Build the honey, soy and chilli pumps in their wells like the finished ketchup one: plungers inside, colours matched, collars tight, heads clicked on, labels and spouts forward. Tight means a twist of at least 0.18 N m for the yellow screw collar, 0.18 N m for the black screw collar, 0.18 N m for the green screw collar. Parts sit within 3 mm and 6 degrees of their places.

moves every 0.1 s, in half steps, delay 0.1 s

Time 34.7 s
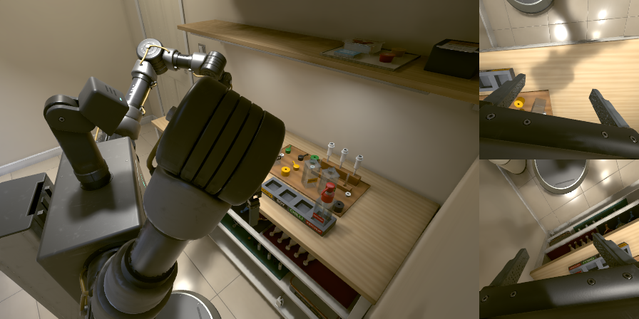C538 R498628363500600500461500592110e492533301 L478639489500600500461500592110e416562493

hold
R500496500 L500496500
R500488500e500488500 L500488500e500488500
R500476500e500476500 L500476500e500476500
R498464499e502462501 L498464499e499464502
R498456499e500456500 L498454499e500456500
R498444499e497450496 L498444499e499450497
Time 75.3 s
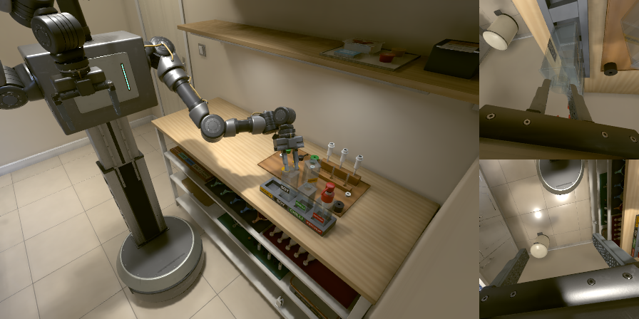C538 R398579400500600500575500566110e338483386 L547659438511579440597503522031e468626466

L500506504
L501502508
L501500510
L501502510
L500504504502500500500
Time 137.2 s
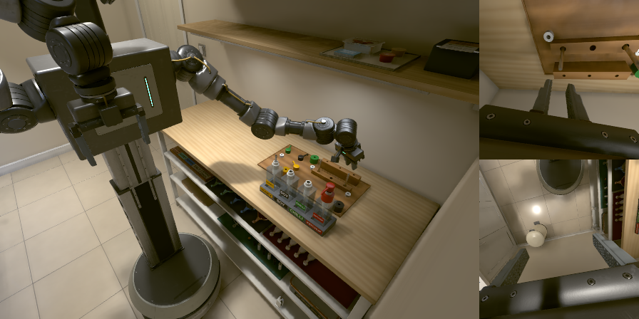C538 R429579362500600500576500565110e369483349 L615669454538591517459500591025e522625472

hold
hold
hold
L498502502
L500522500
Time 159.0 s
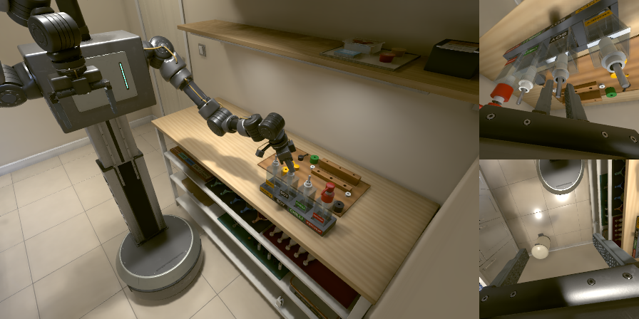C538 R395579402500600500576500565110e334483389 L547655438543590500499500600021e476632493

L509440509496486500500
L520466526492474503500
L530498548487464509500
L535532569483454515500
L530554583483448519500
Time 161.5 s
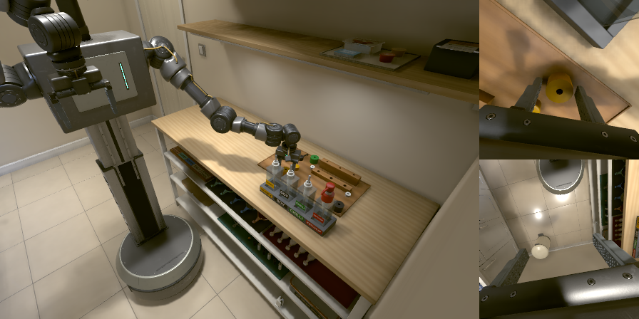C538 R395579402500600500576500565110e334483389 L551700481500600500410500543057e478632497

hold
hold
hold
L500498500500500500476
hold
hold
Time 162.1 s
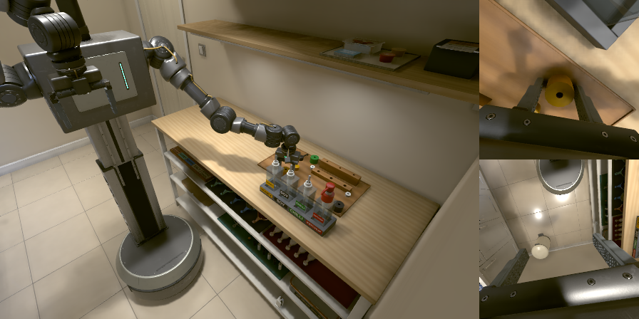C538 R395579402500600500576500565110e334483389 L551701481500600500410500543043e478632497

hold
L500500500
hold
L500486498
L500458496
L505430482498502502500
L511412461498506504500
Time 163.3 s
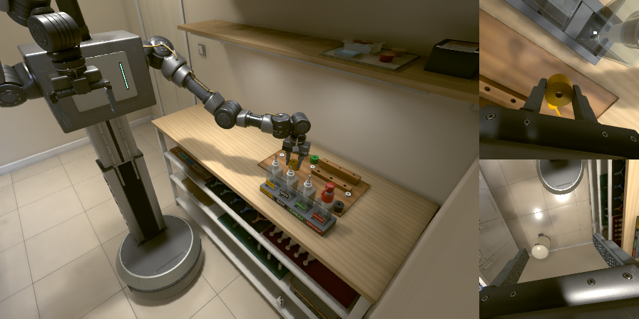C538 R395579402500600500576500565110e334483389 L557675464497600498414498550042e487616487

L511472465500506500500
hold
hold
hold
hold
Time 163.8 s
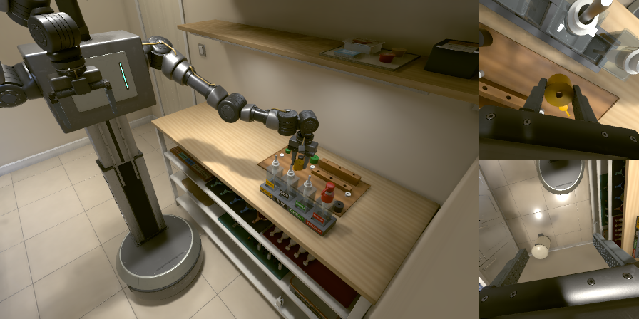C538 R395579402500600500576500565110e334483389 L559670457496600498416498554042e489611484

hold
B495500500
B483500500
B468500500
B456500499
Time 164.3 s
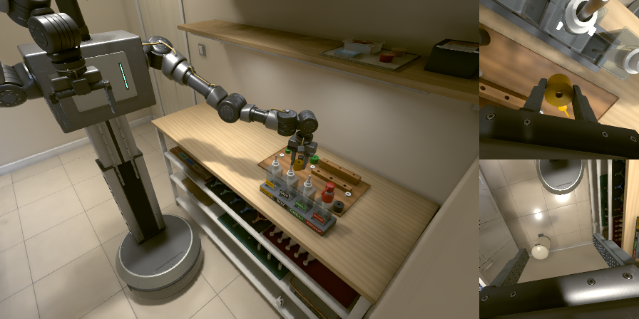C538 R393579404499600501576500565110e330483394 L557672460496600499416497554042e485611489

B451500499
B454500499
B465500500
B481500500
hold
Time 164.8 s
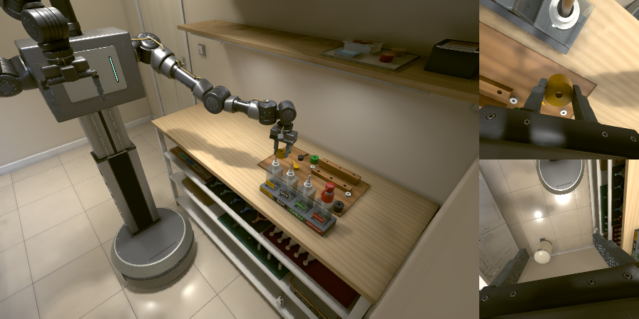C538 R375578425501600499576500565110e316483410 L540669479497600497416499554042e471612504

hold
hold
hold
hold
hold
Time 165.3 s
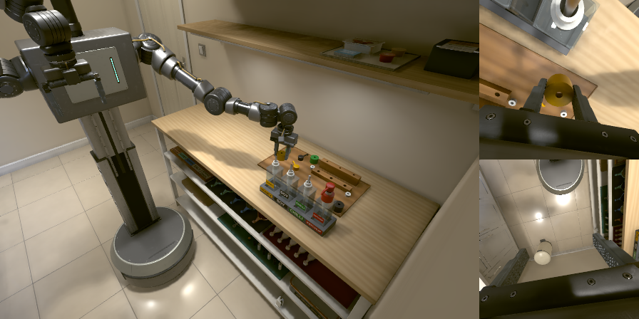C538 R378579422500600500576500565110e317483409 L542671477496600499416497554042e472611504

hold
hold
hold
hold
L493474483
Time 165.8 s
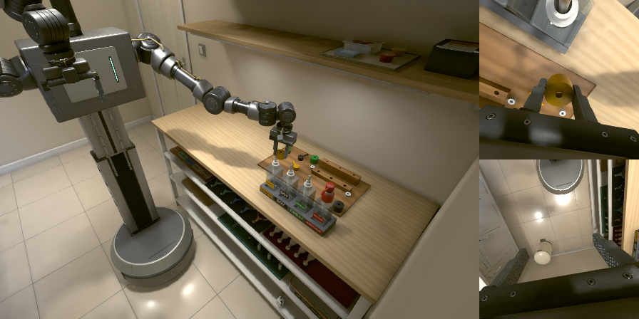C538 R378579422500600500576500565110e317483409 L542671477496600499416498554042e472612504

L489452465500502500500
L490434445502510498500
L491430439502516494500
L492426443502518494500
L489432453502516496500
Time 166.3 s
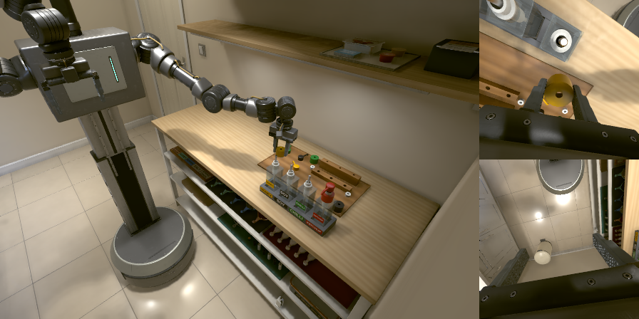C538 R377579423500600500576500565110e317483409 L540659468498600499419499559042e472608500

L490446467500514498500
L492466477498512500500
L495486488
L498496494500502500500
hold
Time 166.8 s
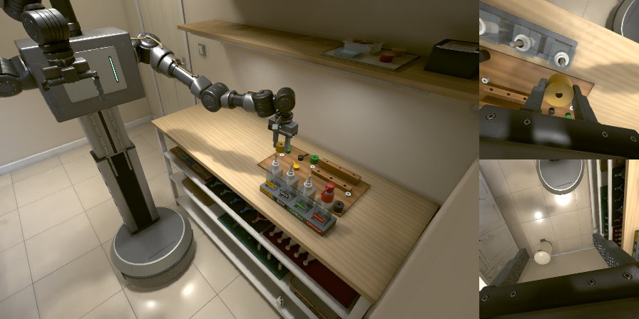C538 R377579423500600500576500565110e317483409 L538648460500600500426500567042e471604496

hold
hold
hold
hold
L500498502
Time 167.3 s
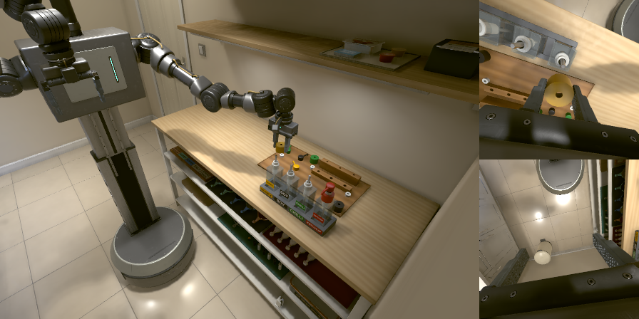C538 R377579423500600500576500565110e317483409 L538648460500600500426500567042e471605496

hold
hold
hold
L491502491500486500500
L483504481500472500500
L476506472500462500500
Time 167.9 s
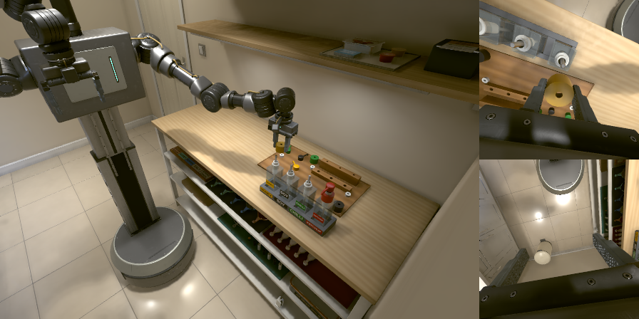C538 R377579423500600500576500565110e317483409 L537649459500600500422500563042e471605495

L474506470500462500500
L480510476500462500500
L489516487500464500500
L496524496500476500500
L498530498
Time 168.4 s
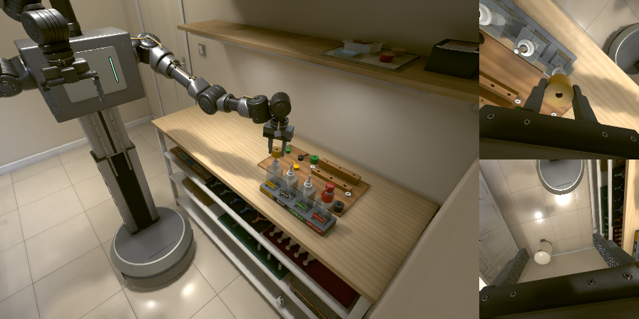C538 R377579422500600500576500565110e317483409 L533651454500600500407500538042e469605492

L500528500
L500524500
L500520500
L498518500
L500518500
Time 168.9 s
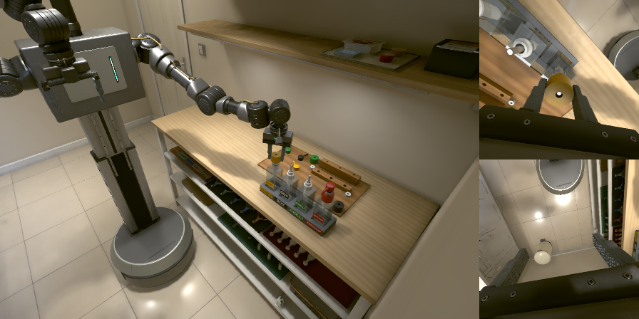C538 R377579423500600500576500565110e317483409 L533657454500600500406500534042e467606491

L500520500
hold
L500506500
hold
hold
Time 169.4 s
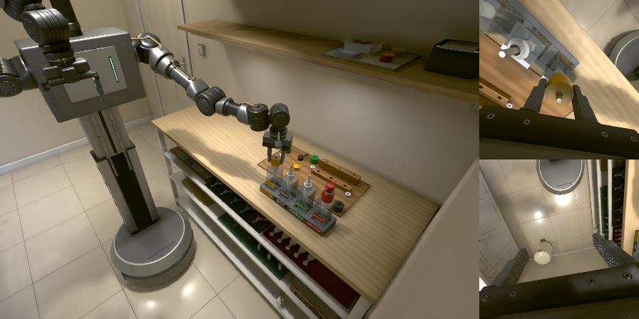C538 R377579423500600500576500565110e317483409 L533661454500600500406500534042e467606490

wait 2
L500500500
L500502498
L500504498
L498504500
L498502500500492500500
L500504500500460500500
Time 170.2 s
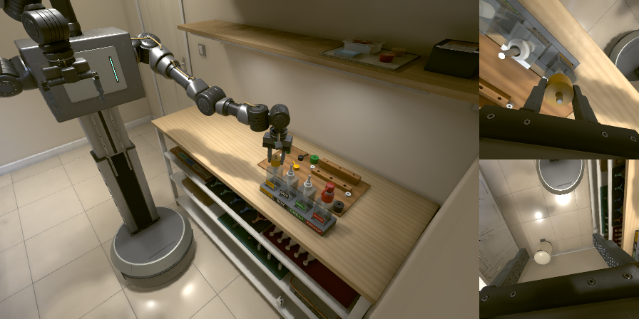C538 R377579423500600500576500565110e317483409 L533662454500600500406500534042e467606490

L500504500500426500500
L500504500500404500500
L500504500500398500500
L500502498500396500500e507460482
L500502500500402500500
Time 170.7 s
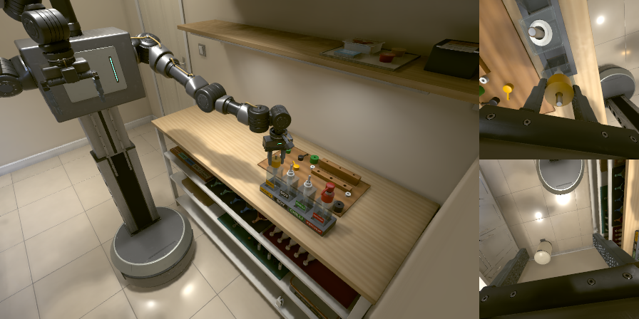C538 R377579423500600500576500565110e317483409 L533663454500600500406500467042e468598486

L500504500500436500500
L500504500
hold
L500500500500500500500
hold
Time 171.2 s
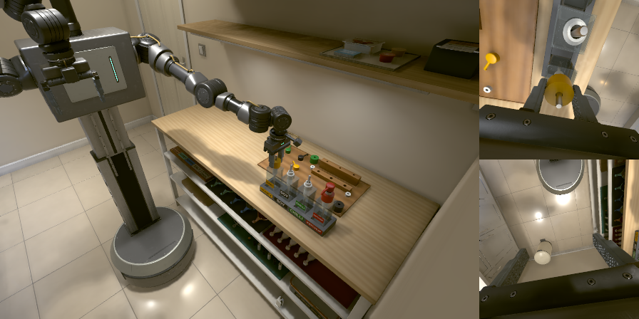C538 R377579423500600500576500565110e317483409 L533664454500600500424500435042e468595485

hold
L500500500500544500500
L500500500500590500500
L500500500500616500500e493546519
L500500500498618500500
L500500500498618500500
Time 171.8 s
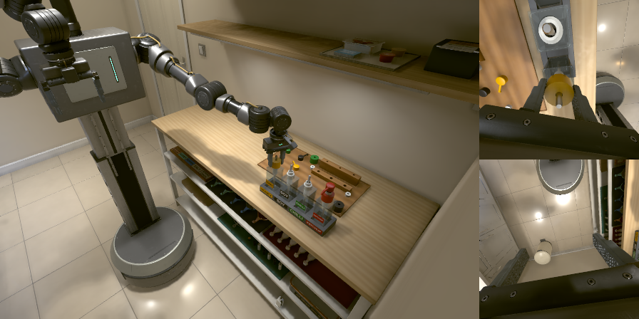C538 R377579423500600500576500565110e317483409 L533664454499600500403500477042e468600486

L500500500498618498500
L500500500500620498500
L500500500500620498500
L502500500500618500500
L502500500500618500500
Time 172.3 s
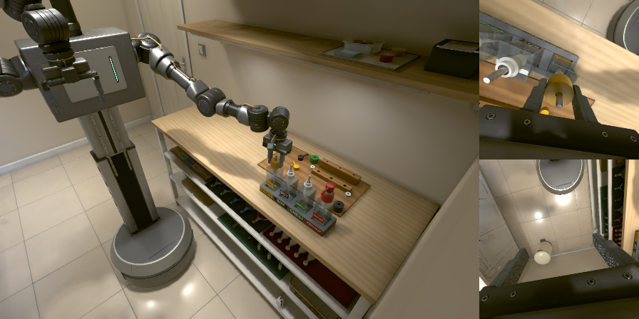C538 R377579423500600500576500565110e317483409 L533664454500600500429500571042e467609492

L502500500498618500500
L500500500498618498500
L500500500498618498500
L500500500500620498500
L502500500500620500500
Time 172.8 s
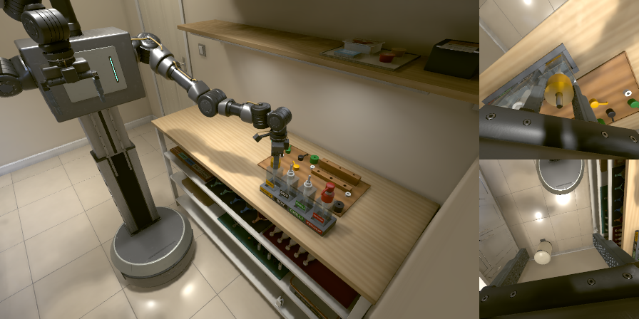C538 R377579423500600500576500565110e317483409 L533664454500600500521500598042e468611496

L502500500500620500500
L502500500500618500500
L502500500498618498500
L502500500498616498500
L502500500498618498500
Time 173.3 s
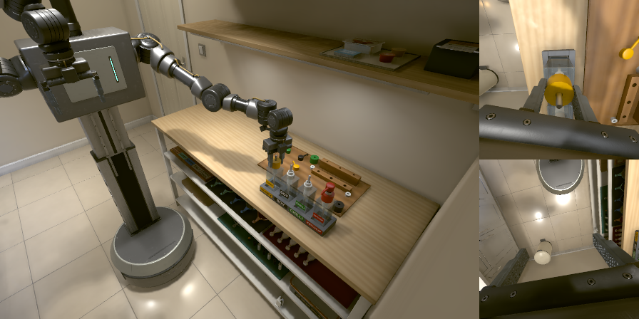C538 R377579423500600500576500565110e317483409 L533664454500600500597500524042e473604498

L502500498500618498500
L502500500500620500500
L502500498500618500500
L502500500500618500500
L502500500500618498500e504486498
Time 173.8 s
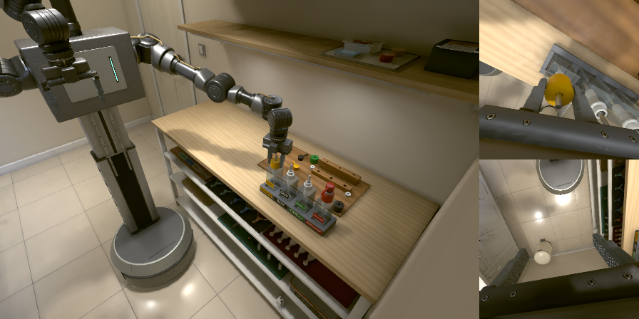C538 R377579423500600500576500565110e317483409 L533664454499600500572501431042e478593498

L502500500498620498500e502498500
L502500498500620498500e500500500
L502500498500620500500e498502498
L502500498500620498500
L502500498498620498500e500504500
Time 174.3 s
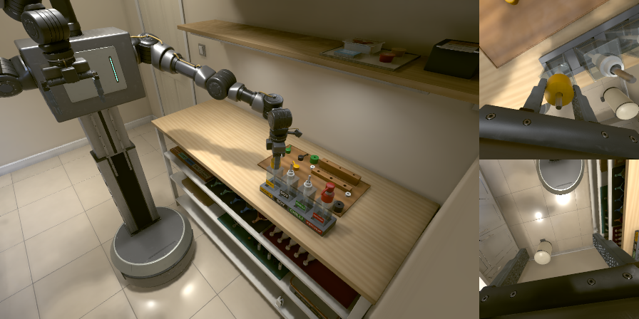C538 R377579423500600500576500565110e317483409 L533664454500600500490500400042e478592498

L502500498498618498500e502498500
L502500498500612500500
L502500498500576500500
hold
hold
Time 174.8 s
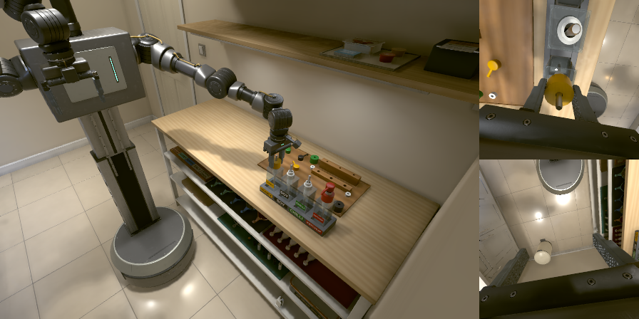C538 R377579423500600500576500565110e317483409 L533665454500600500415500447042e478590498

hold
L500500500500500500511
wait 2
L500500500500494498500
L500500500500456498500e498514504
L500500500500414500500
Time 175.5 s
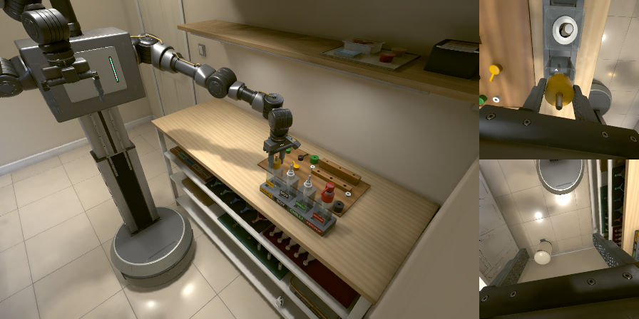C538 R377579423500600500576500565110e317483409 L533665454500600501416500446053e478591498

L500500500498390500500
L498500500498384500500e492530505
L498500500500382500500
L498500500500382500500
L500500500500382500500e482544499
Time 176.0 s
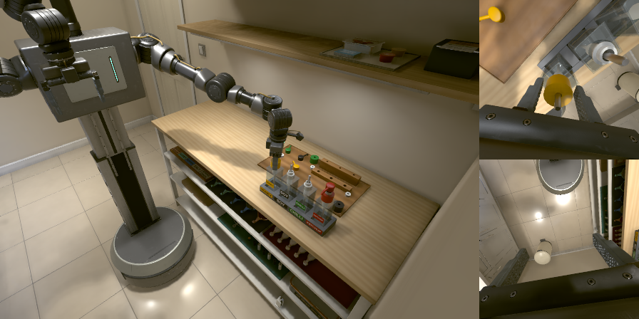C538 R377579423500600500576500565110e317483409 L533665454500600500492500400053e476597499

L500500500500382500500
L500500500500382500500
L500500500500382500500
L498500500500384500500
L498498500500384500500
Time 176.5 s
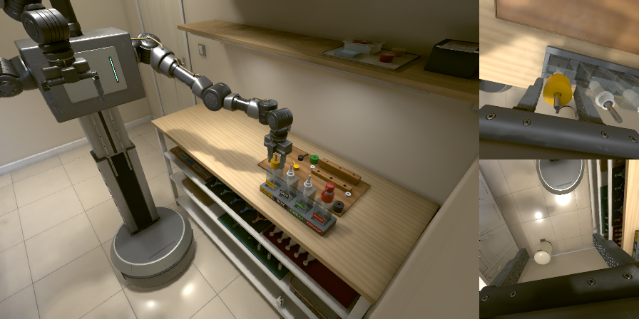C538 R377579423500600500576500565110e317483410 L533665454500600500580500440053e471607497

L498500500500384500500
L500500500500384500500
L500500500502382500500
L500500500502382500500
L500500500500384500500
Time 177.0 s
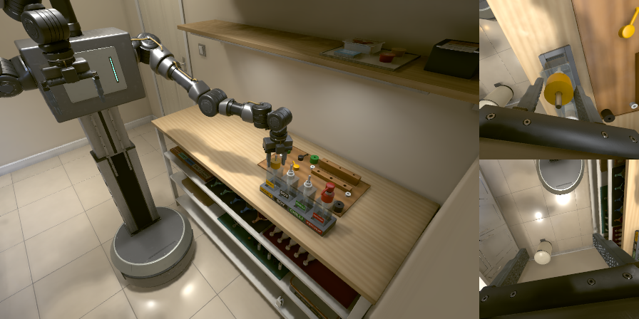C538 R377579423500600500576500565110e317484410 L533665454500600500597500525053e468611496

L500500500500384500500
L500498500500384500500
L500498500500384500500
L500500500500384500500e500472476
L500500500500382500500
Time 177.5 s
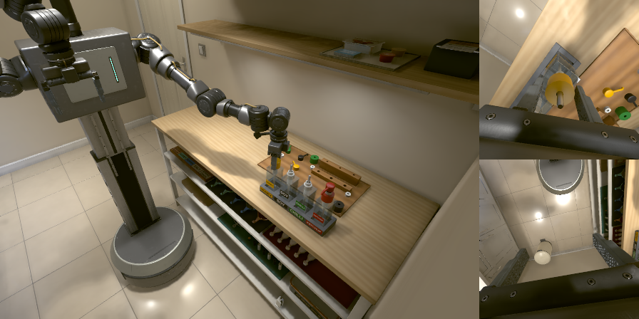C538 R377579423500600500576500565110e317483410 L533665454500600500523500597053e467607491

L498498500502382500500
L500500502502382500500
L500498500500384500500
L500500500500384500500
L498500500500384500500
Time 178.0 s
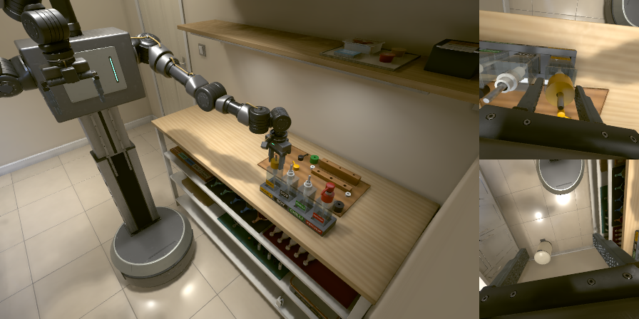C538 R377579423500600500576500565110e317483410 L533665454500600500438500578053e468599486

L500500500500384500500
L500498500500384500500e502490498
L500498500500382500500
L500500500500382500500e498506500
L500500500500384500500
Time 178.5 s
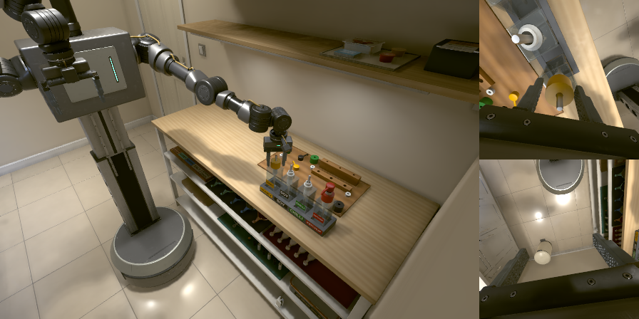C538 R377579423500600500576500565110e317483409 L533665454500600500402500481053e469592484

L500500500500382500500e498510502
L500498500500388500480
L498500500500426500500
L500498500500466500500
hold
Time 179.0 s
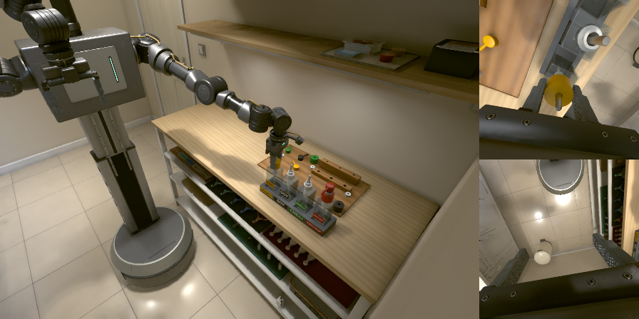C538 R377579423500600500576500565110e317483409 L533665454500600500447500415041e469592484

hold
hold
hold
hold
L500500500500542500500
L500500500500586500500e494526506
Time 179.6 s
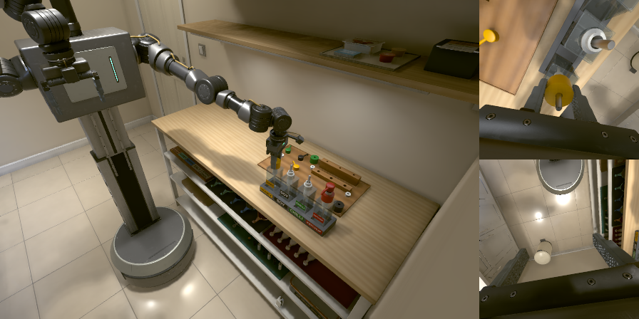C538 R377579423500600500576500565110e317483409 L533665454500600500441500419041e469592484

L500500500500612500500
L500500502500618498500
L500500502500616498500
L500500502500616498500
L500498500500616500500
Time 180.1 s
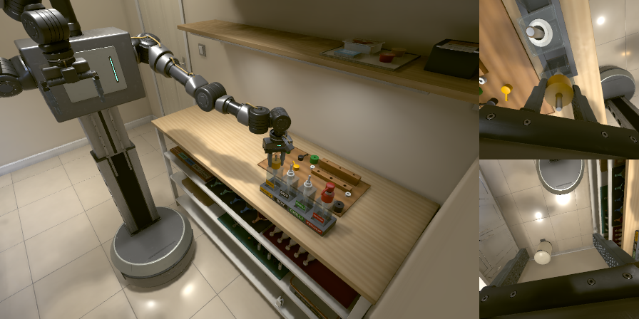C538 R377579423500600500576500565110e317483409 L533665454500600500400500503041e467602487

L500500500500616500500
L500500500500616498500
L502500502500618498500
L502498500500616498500
L502500500500616498500
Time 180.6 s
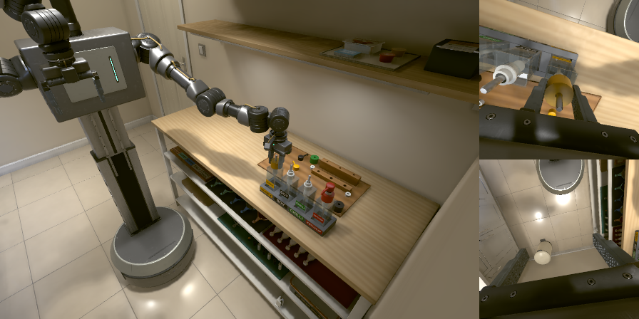C538 R377579423500600500576500565110e317483409 L533665454500600500448500585041e467609492

L502500500500616498500
L502500500498614500500
L502500500498614500500
L500500498500614500500
L500500498500616498500
